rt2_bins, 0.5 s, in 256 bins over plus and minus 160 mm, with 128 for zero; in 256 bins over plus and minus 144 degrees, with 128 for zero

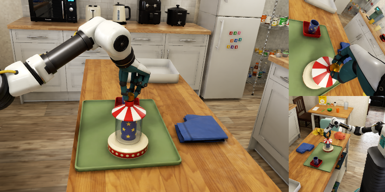R 526 -485 207, -1 0 -100, 96 29 0, 20, tips 14 24 124, 24 58 126, 6 59 125, -10 42 56, -22 42 51. Base. Camera 83 -1068 535, 59 69 -41, 77 -63 6

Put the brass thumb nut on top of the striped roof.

0 128 127 126 128 128 111 242 128 128 128 128 128 128 128 128 128 128 128 128 128 128 128 128 128 128
